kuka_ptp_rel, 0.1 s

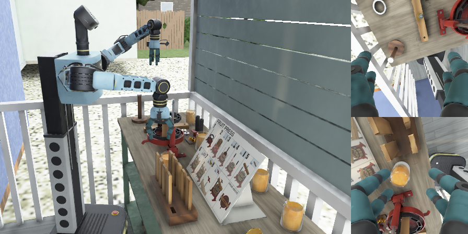R joints 119 64 -124 100 -79 79 28, 476 -336 231, 0 1 -100, -100 -5 0, 57, tips 19 -37 131, 19 37 131, -19 36 131, -19 -36 131. L joints 131 72 -98 107 -67 115 -51, 386 337 437, 0 0 -100, 0 -100 0, 112, tips 19 66 131, 19 -66 131, -19 -66 131, -19 66 131. Torso joints 757. Base. Camera 573 -1519 742, -2 94 -34, 100 3 2

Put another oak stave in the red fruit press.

R: PTP_REL {A1 -0.89, A2 1.21, A3 0.77, A4 -1.42, A5 -0.52, A6 0.34, A7 -5.29}
R: GRIP(57.1)
